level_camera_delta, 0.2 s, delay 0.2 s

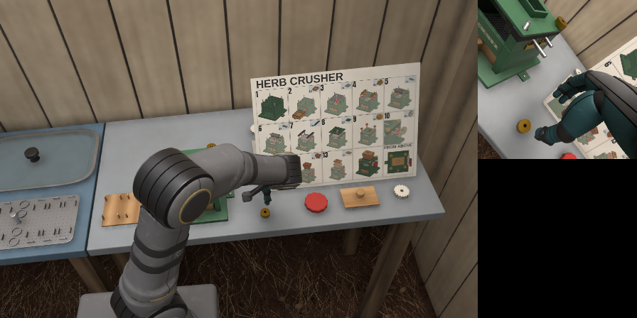R 13 857 655, 0 100 0, -27 0 96, 51, tips 12 7 104, 18 71 105, 3 71 105. Base. Camera 956, -4 75 66, 100 5 0

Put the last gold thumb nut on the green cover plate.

R507524499501477500500t500500500i500500500m500500500
